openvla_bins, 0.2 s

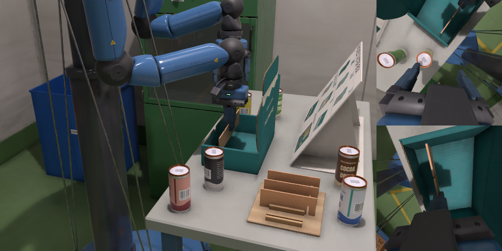R 123 0 1233, 2 91 42, 93 13 -33, 2. L 139 -158 1372, 1 95 30, -99 4 -10, 94. Base. Camera 1447, -2 -91 -42

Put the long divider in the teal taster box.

129 141 134 128 128 128 0 128 128 128 128 128 128 255 128 128 128
